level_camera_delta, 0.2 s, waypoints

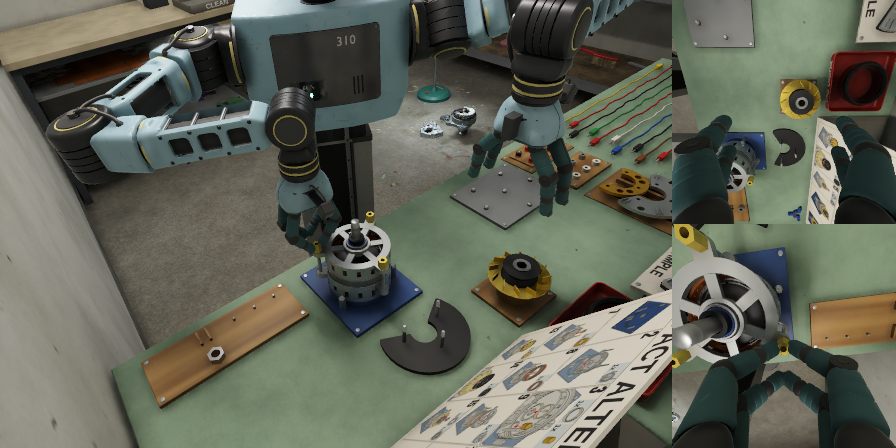R -85 491 543, 0 100 0, -87 0 -49, 5, tips 17 -11 129, 19 10 130, -19 4 128, -19 -5 128. L 232 391 525, 0 100 0, 59 0 -81, 108, tips 19 62 132, 19 -62 131, -19 -62 131, -19 63 131. Base. Camera 611, -6 65 76, 100 9 0

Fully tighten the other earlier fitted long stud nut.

R507499502500545500495t502533476i499453452m500460458r500540459 L500500500500500500501t500500500i500500500m500499501r500500500 B500500500
